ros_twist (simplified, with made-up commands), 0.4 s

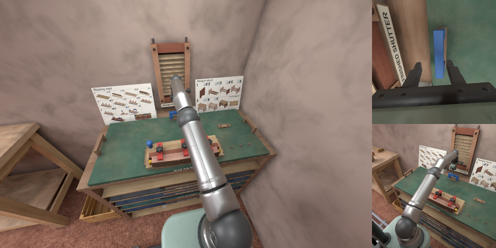R 808 56 154, 21 1 -98, -98 -4 -21, 51. Base. Camera 13 135 718, 71 -14 -69, -19 -98 0

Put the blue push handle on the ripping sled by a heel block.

twist: {linear: {x: -0.018, y: 0.001, z: -0.069}, angular: {x: 0.00, y: 0.09, z: -0.07}}
gripper: {position: 0.046}
cmd_vel: {linear: {x: 0.000, y: 0.000}, angular: {z: 0.000}}
